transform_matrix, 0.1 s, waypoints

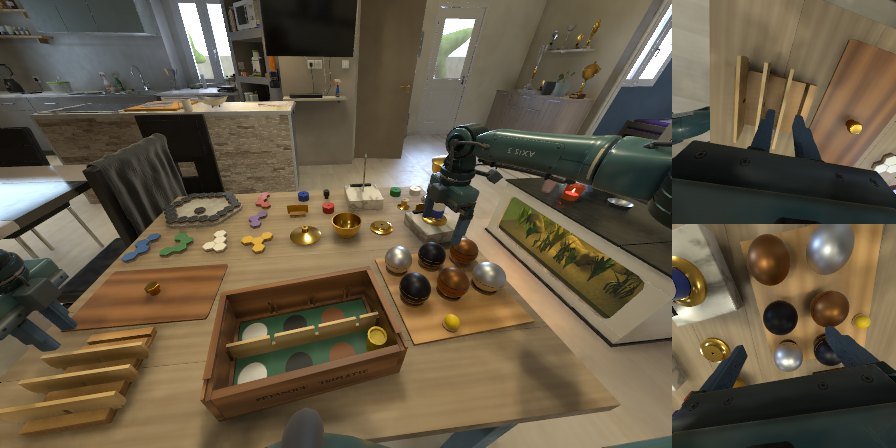R 561 -326 151, 0 0 -100, -99 -12 0, 110. L 380 430 117, 0 0 -100, 100 4 0, 26. Base. Camera 117 -10 486, 82 -9 -57, -11 -99 0
right matrix: 0.121 -0.993 -0.004 0.561 -0.993 -0.121 -0.001 -0.326 0.000 0.004 -1.000 0.151; gripper: 0.110
left matrix: -0.037 0.999 -0.002 0.380 0.999 0.037 0.002 0.430 0.003 -0.001 -1.000 0.117; gripper: 0.026
base: 0.000 0.000 0.000

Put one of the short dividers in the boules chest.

right matrix: 0.128 -0.992 -0.005 0.561 -0.992 -0.128 -0.001 -0.326 0.001 0.005 -1.000 0.151
left matrix: -0.037 0.999 -0.001 0.379 0.999 0.037 0.003 0.430 0.003 -0.001 -1.000 0.059
